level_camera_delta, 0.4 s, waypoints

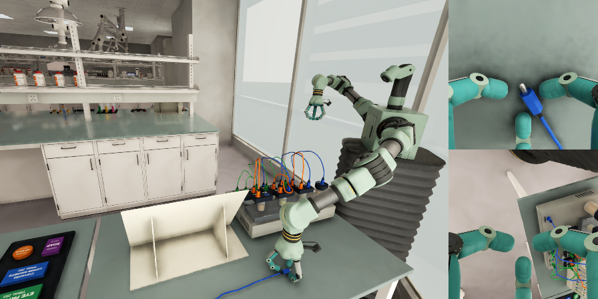R 571 258 1359, -9 97 -24, -35 -25 -90, 22, tips 0 -19 132, 17 10 133, -16 10 132. L 243 659 594, 0 100 0, 39 0 -92, 38, tips 0 27 132, 23 -13 132, -23 -13 132. Base. Camera 658, 1 33 94, 100 -4 0

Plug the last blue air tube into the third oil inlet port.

R499500500500500500501t500500500i500500500m500500500 L500502499500501500494t500495501i496502501m504502501 B500500500
